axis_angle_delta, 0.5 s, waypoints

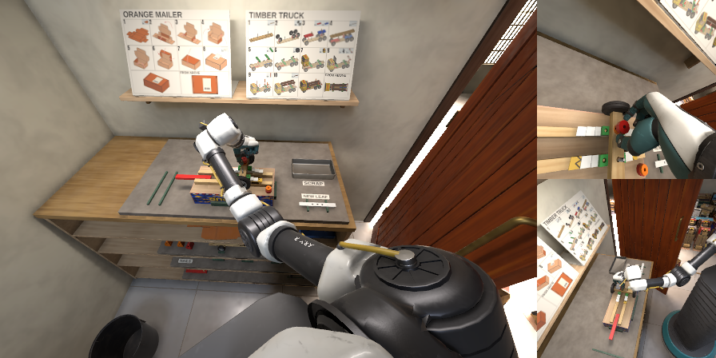R 614 -285 187, 0 1 -100, 49 -87 -1, 16, tips 15 25 124, 15 69 125, 6 43 74, -10 41 65, -21 39 59. Base. Head -33 46. Camera 61 -46 689, 59 -37 -72, -54 -84 0

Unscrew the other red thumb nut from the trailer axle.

position: 0.0 0.0 0.1; rotation: -0.03 0.02 -1.00 26.8; gripper: 0.0; thumb: 0.1 1.0 -0.2; index: 0.1 -1.1 -0.2; middle: 0.0 0.0 -0.1; ring: 0.0 -0.1 -0.1; little: 0.1 0.1 -0.1
base: 0.0 0.0 0.0
